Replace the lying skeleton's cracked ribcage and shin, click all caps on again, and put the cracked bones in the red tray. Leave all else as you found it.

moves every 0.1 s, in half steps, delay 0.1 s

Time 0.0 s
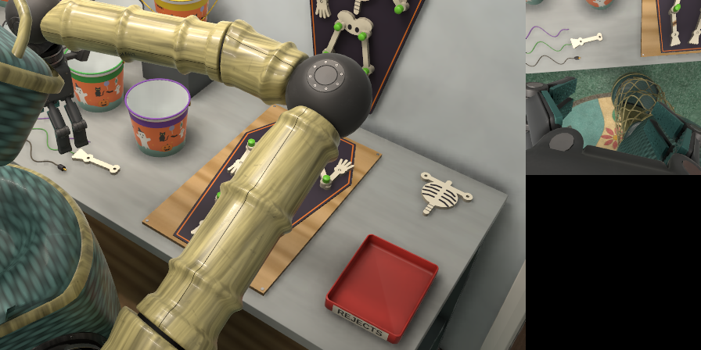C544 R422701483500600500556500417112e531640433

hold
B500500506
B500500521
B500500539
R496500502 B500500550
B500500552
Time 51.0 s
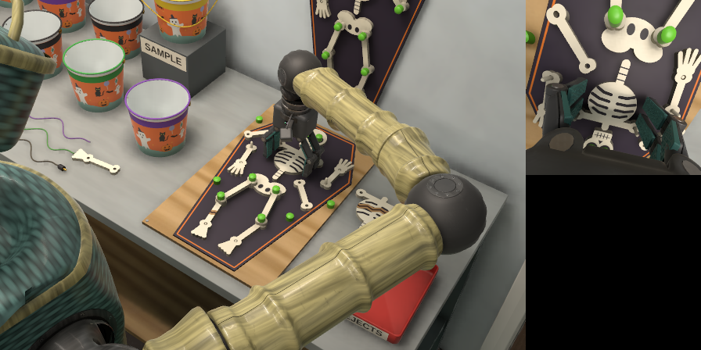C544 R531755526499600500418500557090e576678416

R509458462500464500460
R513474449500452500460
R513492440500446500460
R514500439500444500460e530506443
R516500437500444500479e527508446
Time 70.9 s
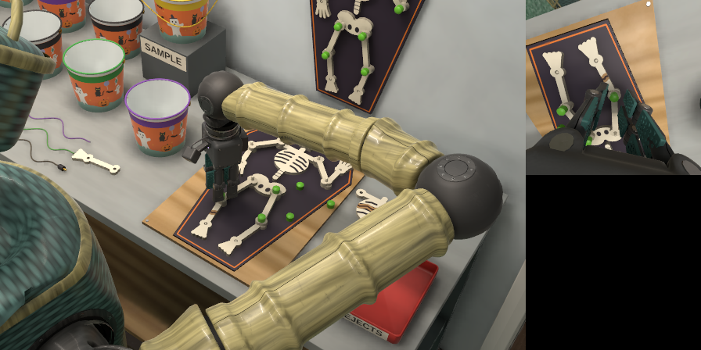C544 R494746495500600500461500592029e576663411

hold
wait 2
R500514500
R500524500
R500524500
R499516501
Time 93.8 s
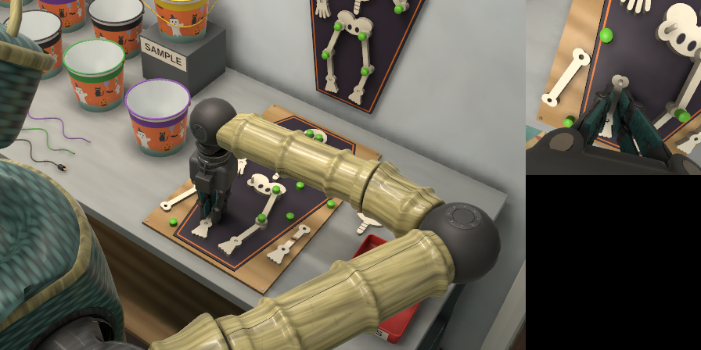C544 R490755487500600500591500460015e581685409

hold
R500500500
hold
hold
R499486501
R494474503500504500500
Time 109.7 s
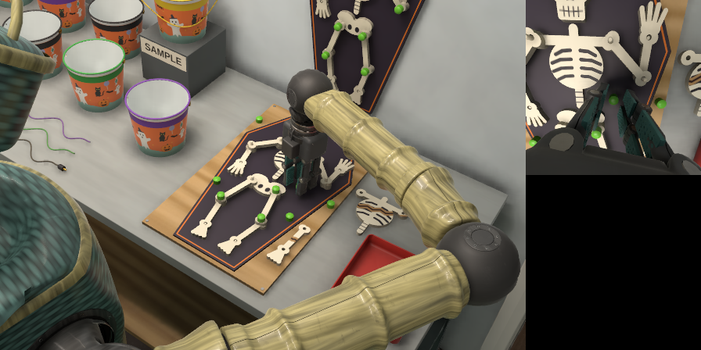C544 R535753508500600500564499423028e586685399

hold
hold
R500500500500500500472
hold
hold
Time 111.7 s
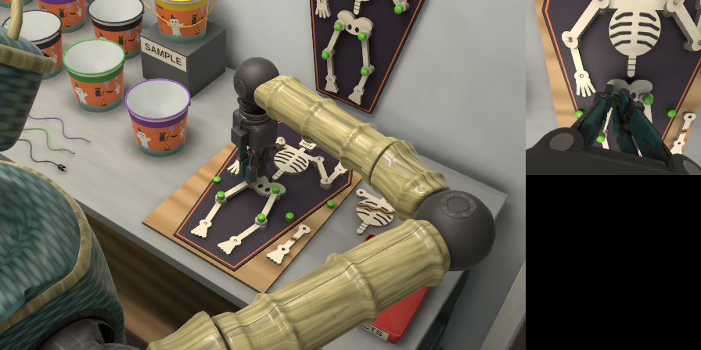C544 R510748509501600500564499423010e579681412

hold
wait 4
R500500500
R500502500
R501506501
R501510501
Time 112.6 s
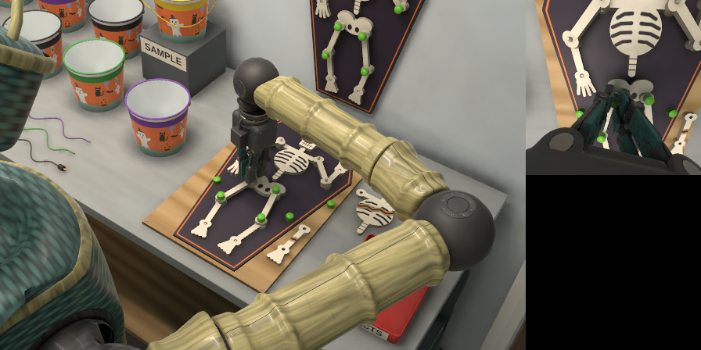C544 R510749509500600500564500423010e579682412

R500510500
R500510500
R500512500
R500512500
R500514500
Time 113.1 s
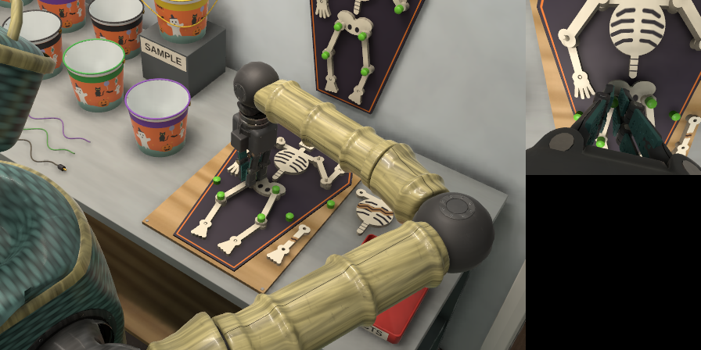C544 R510751509500600500564500423010e579683412

R500520500
R500524500
R500530500
R500534500499500501500
R501500501
hold
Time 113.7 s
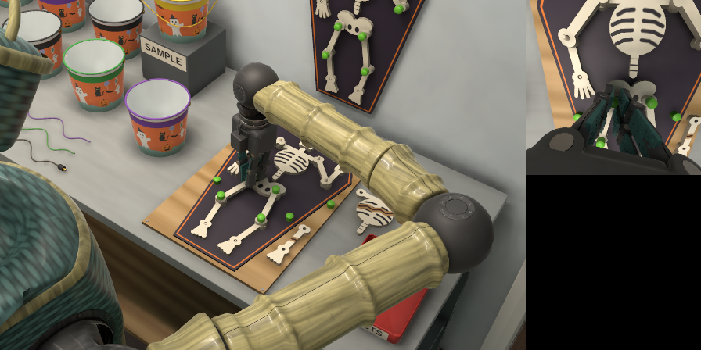C544 R510751509500600500564500423010e579683412

hold
R500500500501500499500
hold
hold
R500500500500500500518
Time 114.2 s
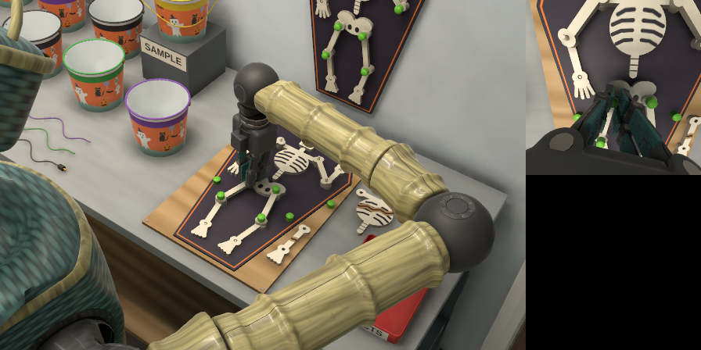C544 R510751509500600500564500423010e579682412

hold
hold
hold
R500492500
R499476501
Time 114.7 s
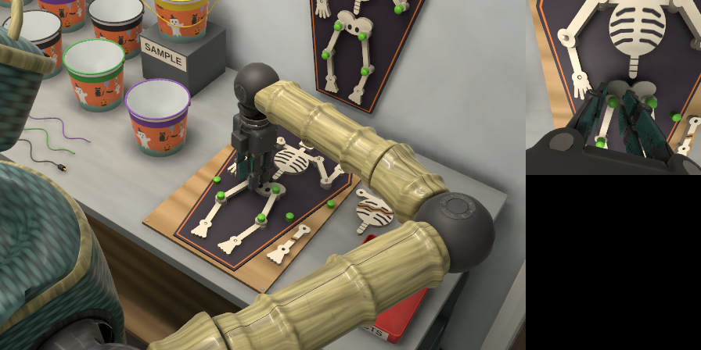C544 R510751509500600500564500423028e579682412

R500468511499500501500
R502478532
R504492559
R505498582
R505500596e456510566
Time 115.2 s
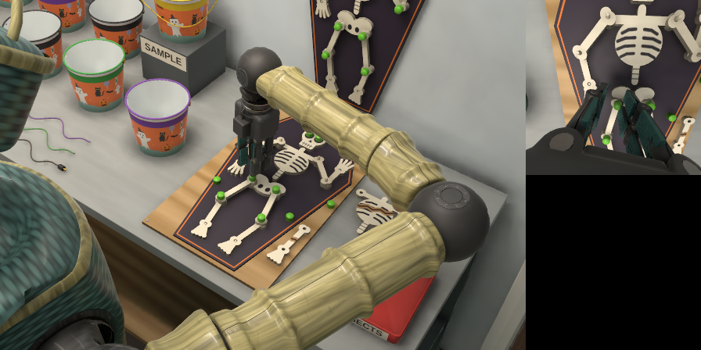C544 R511746516499600499564500423028e576680416

R507500600e452512568
R507504600e451510563
R507506600e445512566
R505512599
R507522597
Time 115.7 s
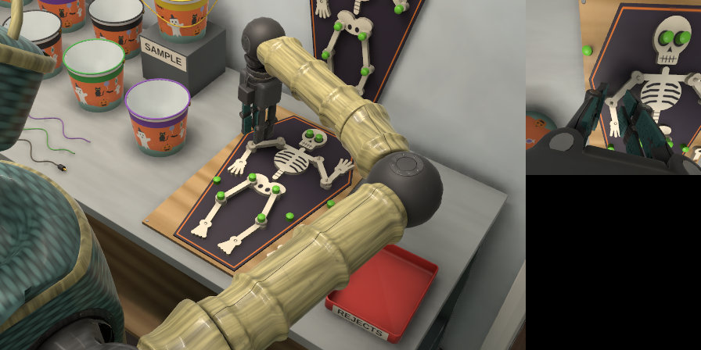C544 R512747542499600498564500423028e563683434

R506522586
R503518561
R502510535
hold
hold
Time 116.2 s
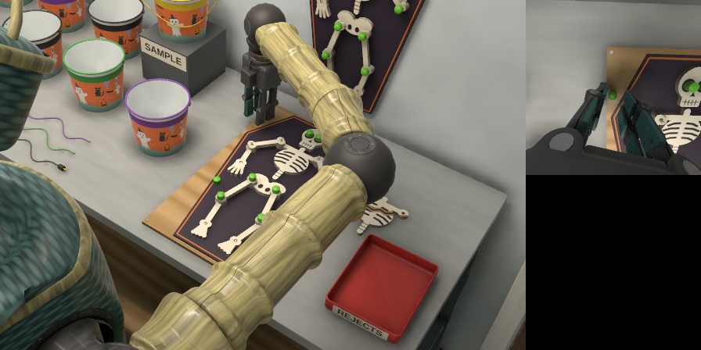C544 R514751561499600499564500423028e549687447

hold
hold
hold
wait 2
R499510501500498500500
R499522501
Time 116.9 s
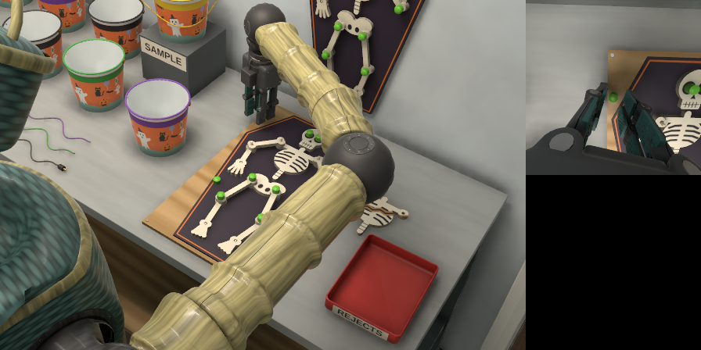C544 R514751562499600499564500423028e549687447

R499524501
R500514500
R499506499
hold
hold
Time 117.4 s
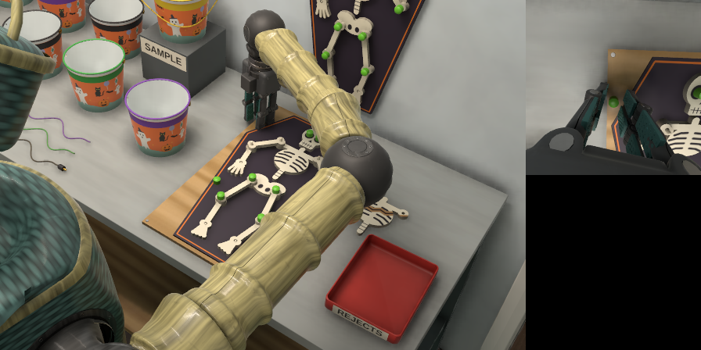C544 R514755562499600499565500424028e549689447

R500502500500500500472
hold
hold
hold
hold
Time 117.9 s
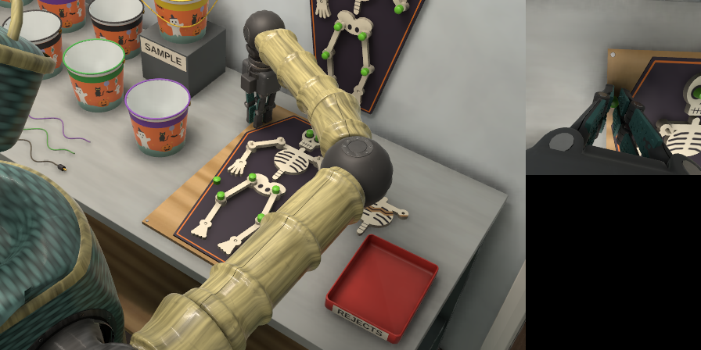C544 R514756562500600499565500424011e549689447

hold
R497480489
R494462472
R490458441
R487470413
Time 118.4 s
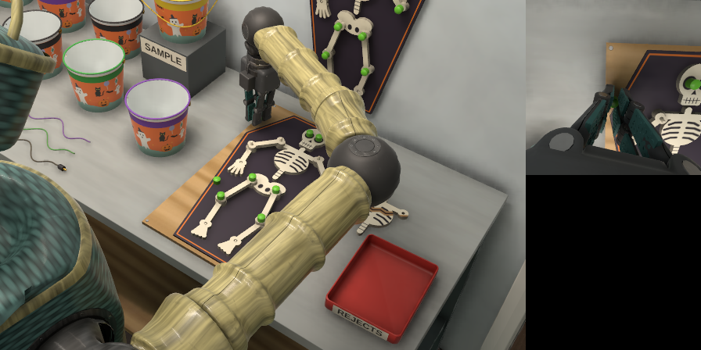C544 R513752559500600500565500424010e551686445

R485486403
R485496411
R489502442
R494502475e512508487
R498502493
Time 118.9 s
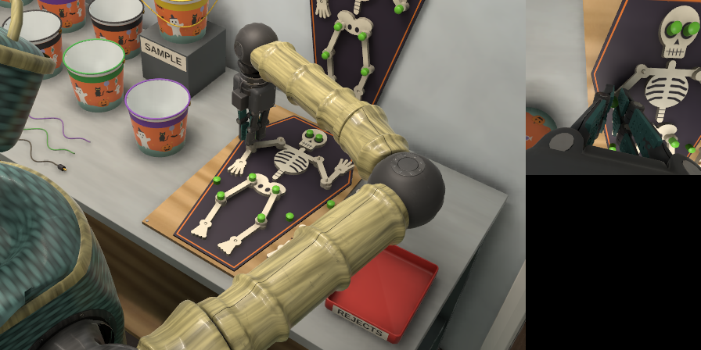C544 R509748538500600500565500424010e565682431

hold
hold
hold
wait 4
R500502500500502500500
R500506500
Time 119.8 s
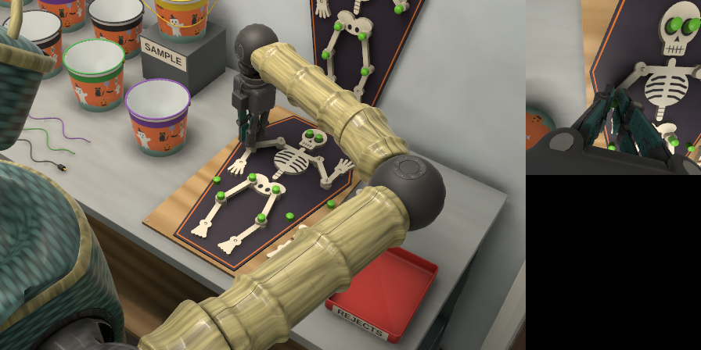C544 R509748537499600499565500424010e565683431

R500508500
R500510500
R499510499
R500510500
R500510500
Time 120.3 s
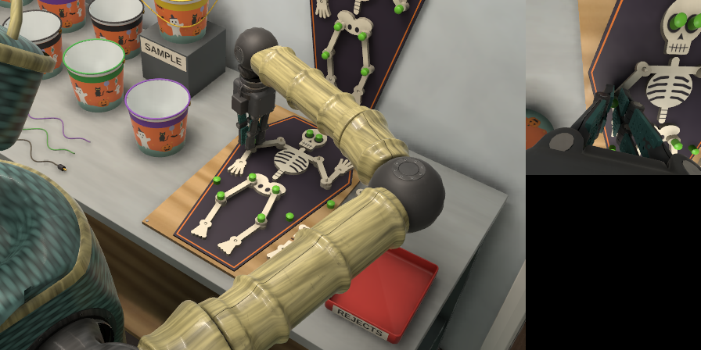C544 R509751537499600499564500423010e565684431

R499510501
R499514501
R500518500
R500522500
R500526500
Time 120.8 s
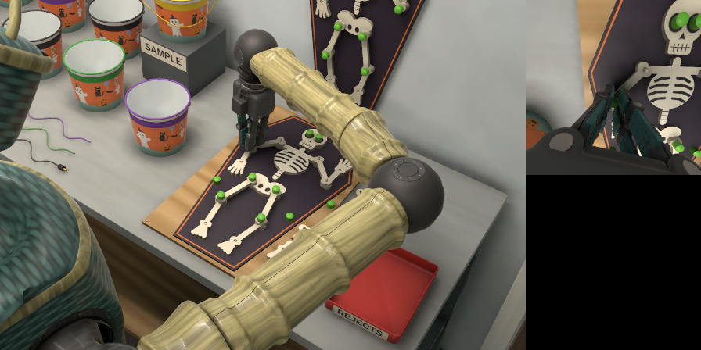C544 R509751537500600500564500423010e565684431

R500530500
R500502503
hold
hold
R500502500
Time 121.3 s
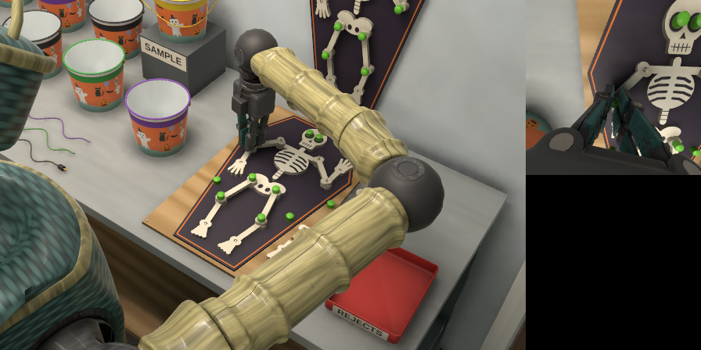C544 R509751537499600499564500423010e565684431

hold
hold
R500502500500500500518
hold
hold
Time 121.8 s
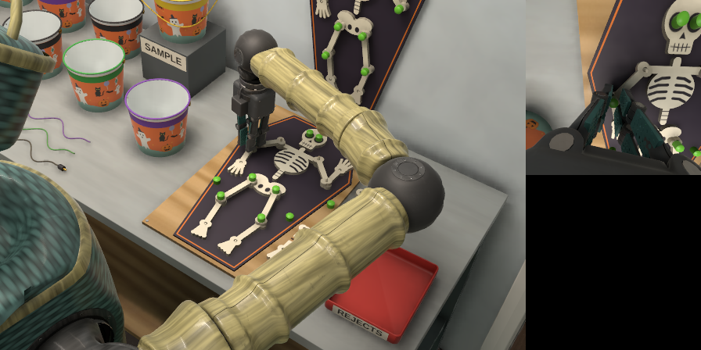C544 R509751537500600499564500423024e565684431

hold
hold
R500490500
R500476500
R493472490
R481482476
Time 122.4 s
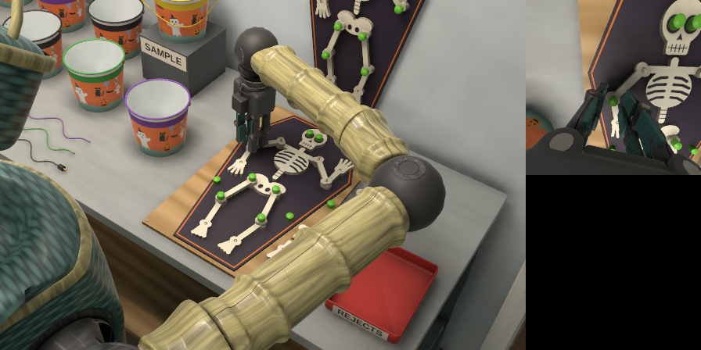C544 R509750537500600499564500423028e565683431

R466496454
R452506432
R443512418e525502468
R440516415e521512475
R450518428e517508480
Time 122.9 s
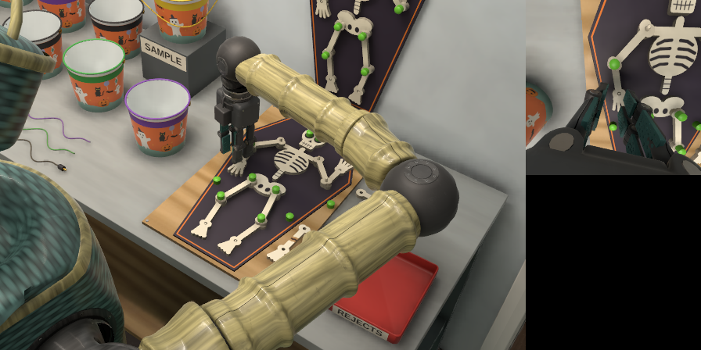C544 R499748523500600500564500423028e570681426

R463512449e511500486
R478506471499500501500e505500491
R491502489e501504499
hold
R500500500
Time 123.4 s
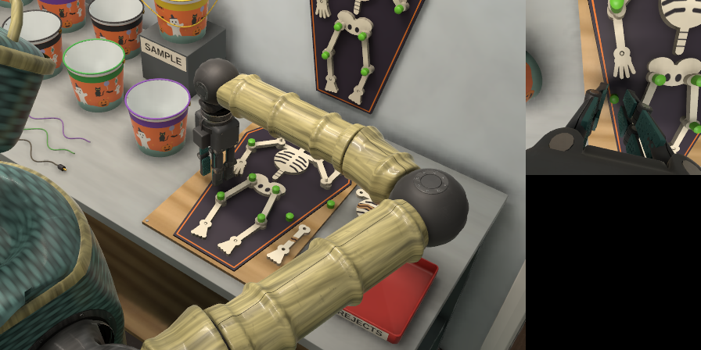C544 R491751511500600500564500423029e572682423

hold
hold
hold
R500510497
R500520494
R500522497
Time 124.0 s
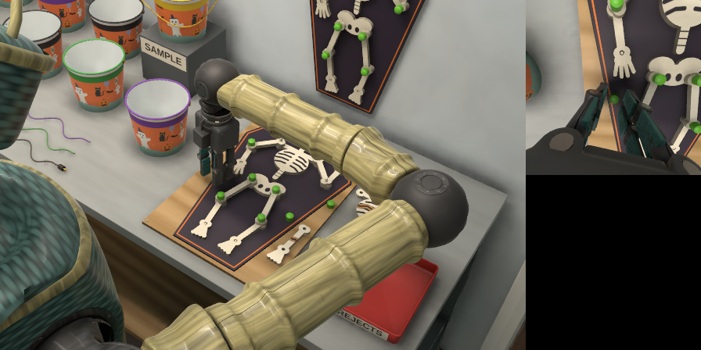C544 R491752511499600500564500423029e572682423

R500514500
R500508500
hold
hold
R499498501500500500472
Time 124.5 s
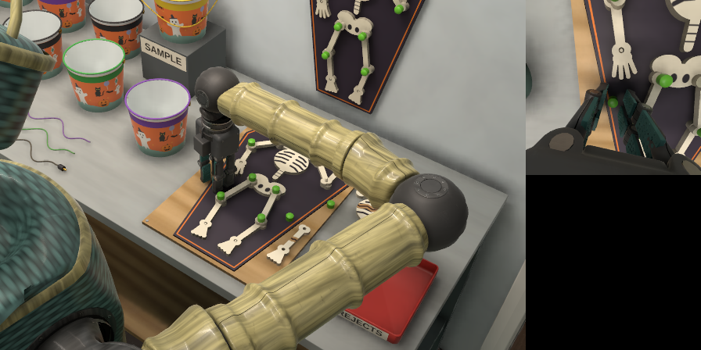C544 R491755510499600500564500423029e572684422

hold
hold
hold
hold
hold
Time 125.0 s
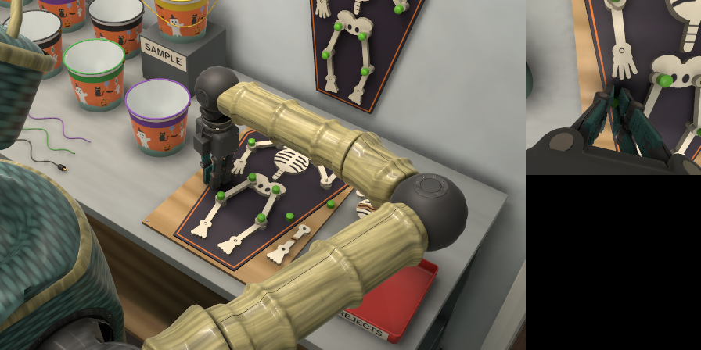C544 R491755510499600500564500423011e572684423

R513480510
R529462525
R551456545
R569468561e496492504
R578484569e495504509
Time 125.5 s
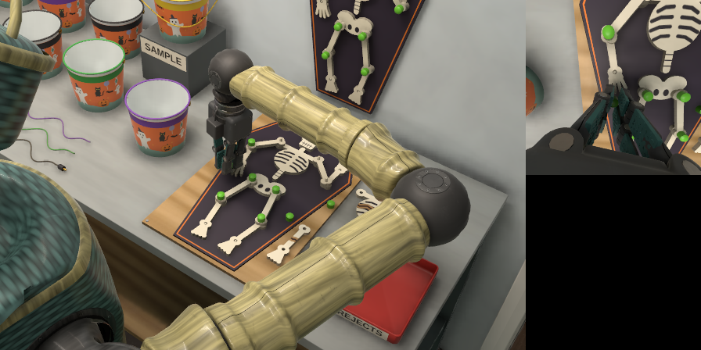C544 R499748517499600499564500423010e572681422

R579498570
R579502570
R578506569
R566506561
R549506544
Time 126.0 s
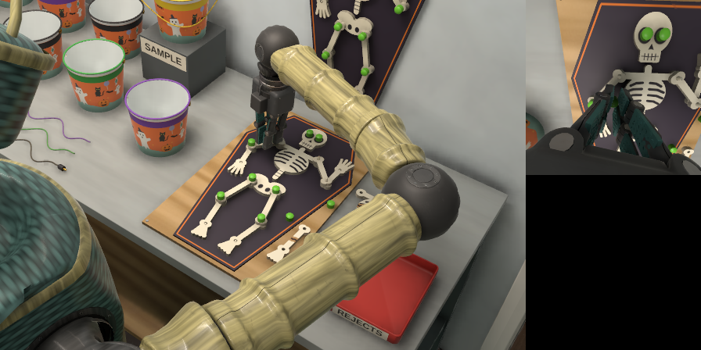C544 R521747536498600499564500423010e570682426

R526504525
R509502508
R501502501
hold
hold
hold
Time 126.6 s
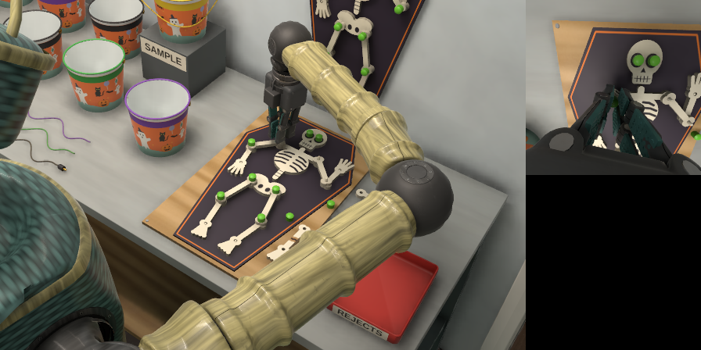C544 R526748541499600500564500423010e568683428

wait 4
R500502500
R500506500
R500510500
R500510500
R499510499
R497510500
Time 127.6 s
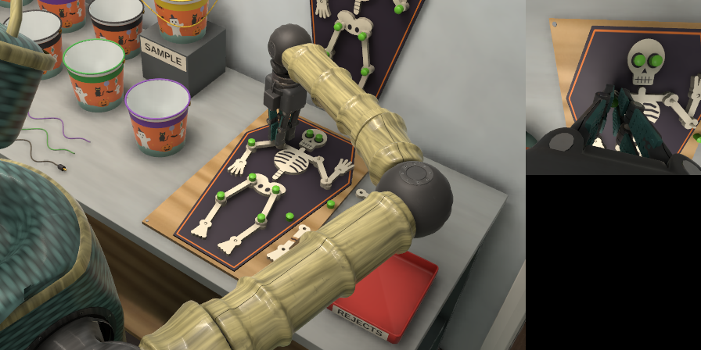C544 R526750541499600500564500423010e568684428

R499512501
R500516500500498500500
R500520500
R500526500e501518499
R500530500e501520499
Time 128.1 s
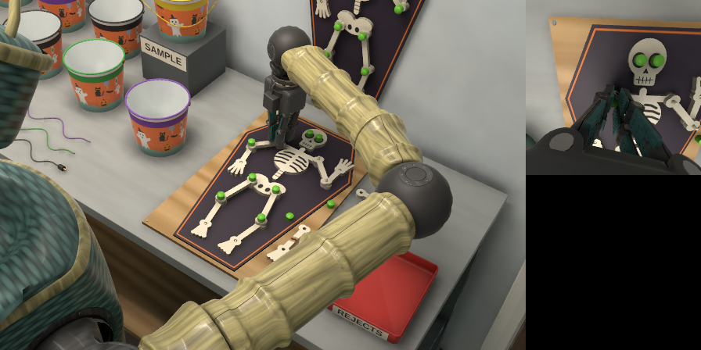C544 R526751541499600500565501424010e568684428

R500502503500500500500e500500500
R500502500e500492500
R500502500500500500500e500496500
Re501504499
hold
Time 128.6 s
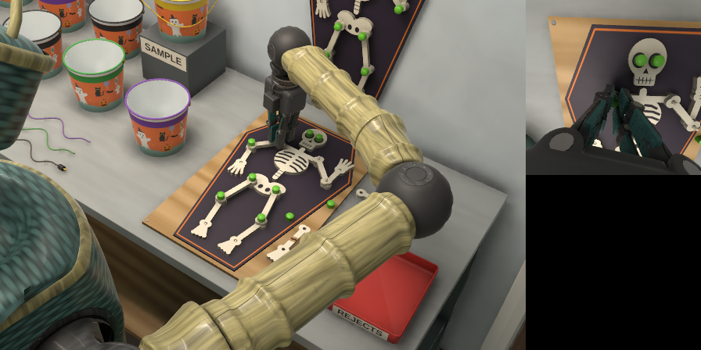C544 R526751541499600500565501424010e568684428

hold
R500502500500500500518
hold
hold
hold
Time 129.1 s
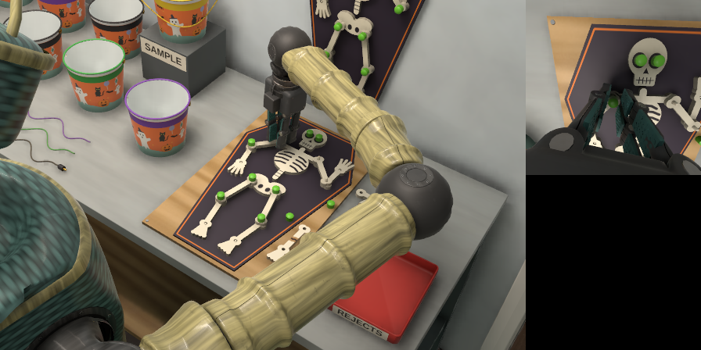C544 R526751541499600500565500424029e568685428

R497496500
R499484499
R500470497
R501470479499500499500
R502484455
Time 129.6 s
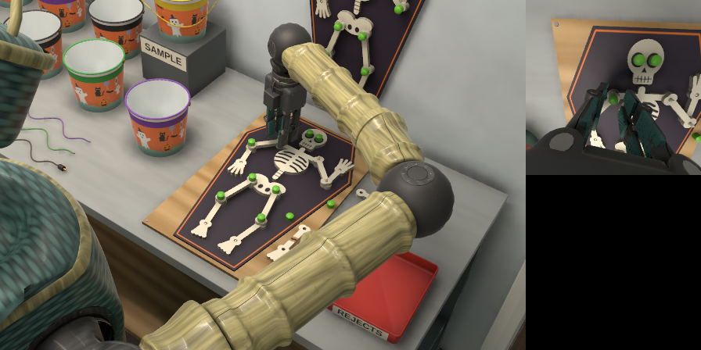C544 R526748540499600500565501424029e568683428

R505494428
R506498406
R506498398
R506500395
R505500397e543500417
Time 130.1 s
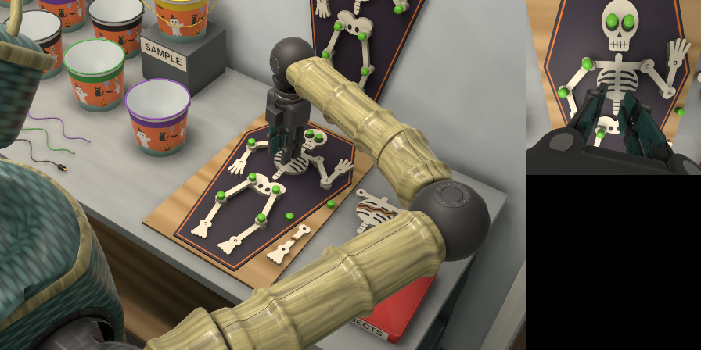C544 R527746520500600500565500424029e579679412

R505500397e540500414
R506504398e536500416
R506508401e533504416
R504518421
R504524446
